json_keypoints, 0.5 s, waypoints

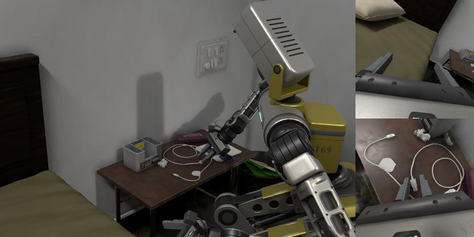R 288 -387 31, 64 6 -76, 51 -78 37, 26. L 379 377 204, 88 -36 -32, -36 -93 6, 110. Camera 269 1211 894, 8 -92 -39, -99 -10 4
{"right": {"points": [210.9, -393.9, 122.5, 276.4, -369.0, 22.5, 299.6, -404.4, 39.2]}, "left": {"points": [273.7, 420.0, 242.8, 355.8, 316.5, 208.5, 402.2, 437.7, 200.2]}}

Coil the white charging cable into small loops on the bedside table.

{"right": {"points": [242.7, -392.9, 161.5, 288.8, -365.1, 51.5, 288.9, -413.6, 50.0]}, "left": {"points": [273.8, 419.9, 242.5, 355.8, 316.3, 208.3, 402.2, 437.5, 199.9]}}
